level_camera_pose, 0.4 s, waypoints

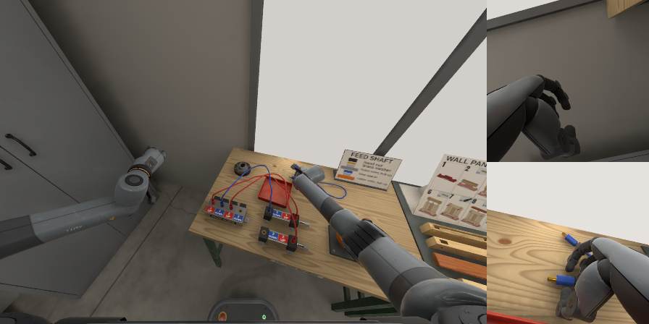R 295 731 582, -32 94 15, 56 6 83, 15, tips 17 25 108, 26 67 109, 6 44 75, -13 40 66. L -380 453 466, -69 39 61, -59 19 -78, 14, tips 18 -25 108, 26 -68 109, 6 -44 75, -13 -40 67. Base. Camera 732, 0 71 70, 100 0 0
R574683395468594515556506583015t500500500i500500500m500500500r500500500 L405613366431539561441519422014t500500500i500500500m500500500r500500500 B500500500

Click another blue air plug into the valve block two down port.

R573684395468594515556505583015 Lr500500499
